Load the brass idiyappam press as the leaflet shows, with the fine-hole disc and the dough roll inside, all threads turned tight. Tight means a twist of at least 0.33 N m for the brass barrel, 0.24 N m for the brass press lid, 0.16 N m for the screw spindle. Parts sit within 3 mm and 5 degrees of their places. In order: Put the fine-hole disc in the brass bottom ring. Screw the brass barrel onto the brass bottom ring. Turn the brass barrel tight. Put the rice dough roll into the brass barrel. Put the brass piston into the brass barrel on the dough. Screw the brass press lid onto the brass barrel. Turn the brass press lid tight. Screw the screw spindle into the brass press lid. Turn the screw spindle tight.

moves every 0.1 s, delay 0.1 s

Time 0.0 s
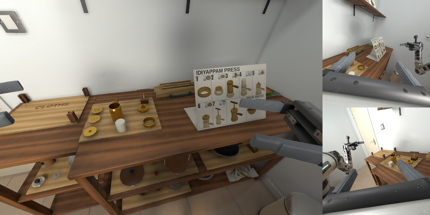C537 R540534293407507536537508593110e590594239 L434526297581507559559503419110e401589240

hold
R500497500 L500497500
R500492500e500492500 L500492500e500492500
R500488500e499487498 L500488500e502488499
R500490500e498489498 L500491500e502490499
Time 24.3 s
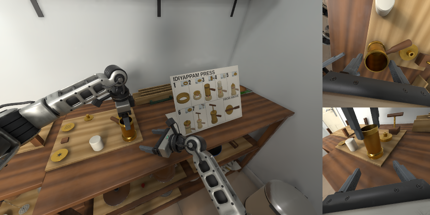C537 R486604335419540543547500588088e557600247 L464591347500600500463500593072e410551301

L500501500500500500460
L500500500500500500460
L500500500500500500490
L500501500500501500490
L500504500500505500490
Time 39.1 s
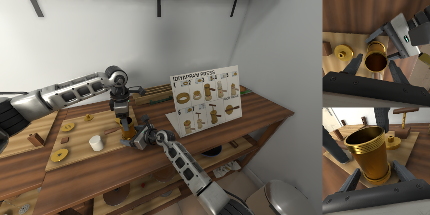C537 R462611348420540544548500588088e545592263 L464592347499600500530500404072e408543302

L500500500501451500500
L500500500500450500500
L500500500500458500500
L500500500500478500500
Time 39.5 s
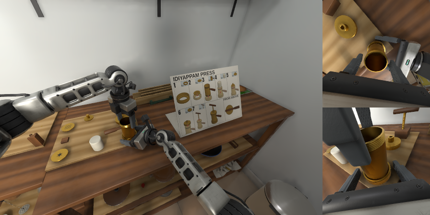C537 R462611348420540544548500588088e545592263 L464592347499600499587501450072e408545302

L500500500500494500500
hold
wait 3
L500501500
hold
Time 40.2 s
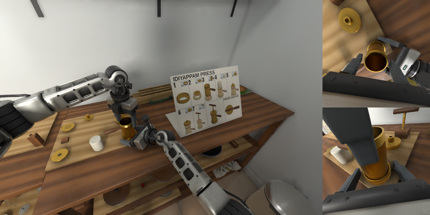C537 R462611348420540544548500588088e545592263 L464592347499600499592501460072e409545302

L499501500
hold
hold
R500500500500500499460 L500500500500500500460
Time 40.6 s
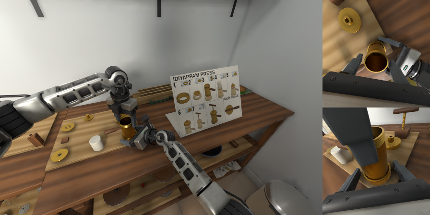C537 R462611348420540544548500588088e545592263 L464592347499600499592501460072e408545302

R500500500500500499460 L500500500500500500460
R500500500500500500460 L500500500500500500460
R500499500500500500490 L500500500500500500490
R500499500500500500490 L500500500500501500490
R500499500500500500490 L500500500500516500490
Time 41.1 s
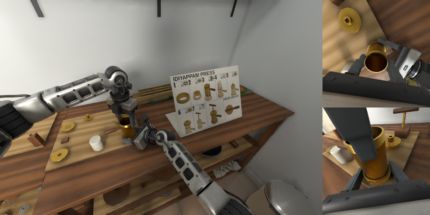C537 R462611348420541544548500588070e545592263 L464592347499600499592501460059e408545302

L501500500500536500500
L500500500500545500500
L500500499500547500500
L500500499500547500500
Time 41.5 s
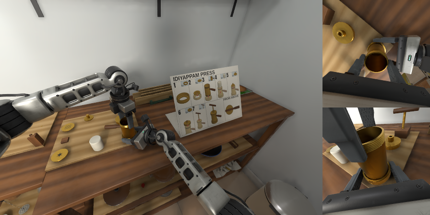C537 R462611348420541544548500588070e545592263 L464592347499600500565501424059e408544302

L500500499500547500500
L500500499500548500500
L500500499500548501500
L500500499500547501500
